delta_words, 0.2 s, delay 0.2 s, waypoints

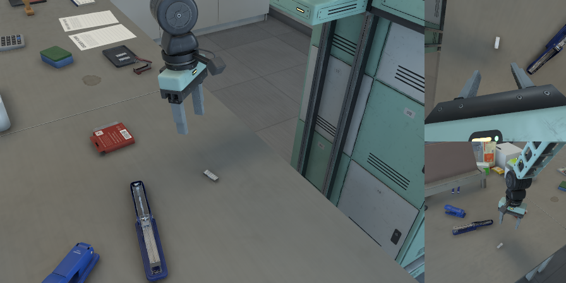R -45 468 662, 11 99 -7, -41 -2 -91, 67. Camera 599, 0 62 78, 100 0 0

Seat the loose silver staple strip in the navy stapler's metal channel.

R right 4 down 65 near 3 cw 21 tipright 3 close 7
